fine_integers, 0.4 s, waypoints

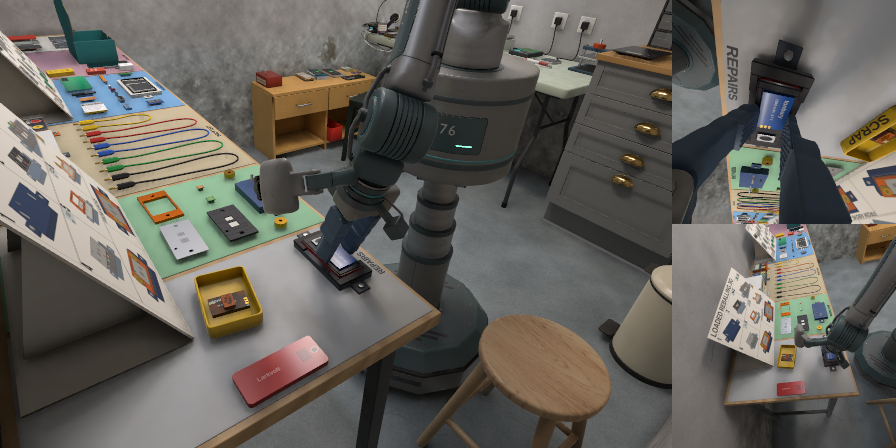R 626 -154 837, -12 -35 -93, 80 -59 12, 32. Base. Camera 1139 -4 1249, -80 -21 -56, -29 96 5
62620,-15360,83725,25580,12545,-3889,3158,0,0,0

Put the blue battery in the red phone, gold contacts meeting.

62642,-15351,83551,25664,12562,-3662,4673,8,-4,2
